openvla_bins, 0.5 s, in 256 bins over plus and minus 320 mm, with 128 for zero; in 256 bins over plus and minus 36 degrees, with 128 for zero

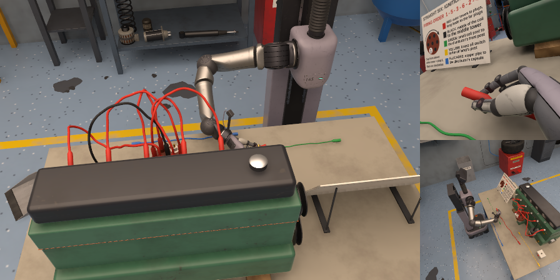R 178 35 1422, 93 15 32, 12 71 -69, 0, tips 19 30 106, 19 53 106, 5 29 64, -9 46 99. Base. Camera 1102, -4 -69 -72

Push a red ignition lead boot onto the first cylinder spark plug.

128 129 130 132 150 106 0 128 128 128 128 128 128 128 128 128 128 128 128 128 128 128
